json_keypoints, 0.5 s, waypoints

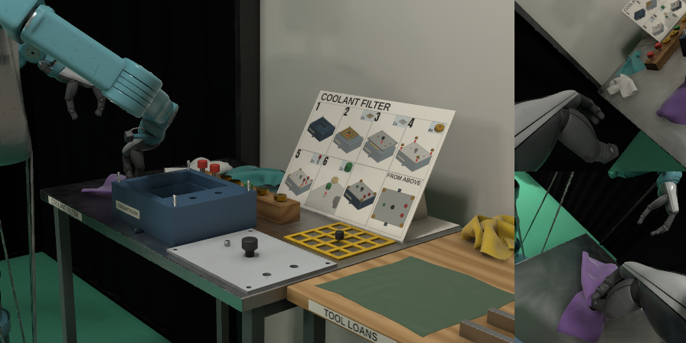R 401 -90 45, 0 0 -100, 1 100 0, 0, tips 16 45 122, 21 53 125, 5 55 124. L 417 209 182, 8 -2 -100, -98 18 -9, 52, tips 15 -14 125, 21 -80 125, 4 -81 125. Base. Camera -447 -1663 511, 60 76 -24, 79 -62 0
{"right": {"points": [401.4, -90.2, 164.7, 401.0, -99.7, 44.7, 401.3, -79.7, 44.8], "thumb": [16.0, 45.1, 121.7], "index": [20.6, 53.4, 124.6], "middle": [4.7, 54.6, 124.1]}, "left": {"points": [407.1, 211.7, 301.1, 382.3, 216.0, 178.5, 452.3, 203.0, 184.7], "thumb": [15.2, -13.7, 124.6], "index": [21.1, -79.8, 125.4], "middle": [4.1, -80.6, 125.2]}, "base": [0.0, 0.0, 0.000]}

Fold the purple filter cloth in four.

{"right": {"points": [401.4, -86.8, 151.8, 401.1, -98.6, 31.8, 401.3, -74.2, 31.9], "thumb": [14.9, 35.0, 123.8], "index": [20.7, 58.6, 124.6], "middle": [3.7, 59.6, 125.1]}, "left": {"points": [407.1, 212.0, 301.1, 382.1, 216.3, 178.4, 452.4, 203.2, 184.7], "thumb": [15.3, -13.3, 124.6], "index": [21.1, -80.0, 125.4], "middle": [4.0, -80.8, 125.1]}, "base": [0.0, -0.1, 0.000]}
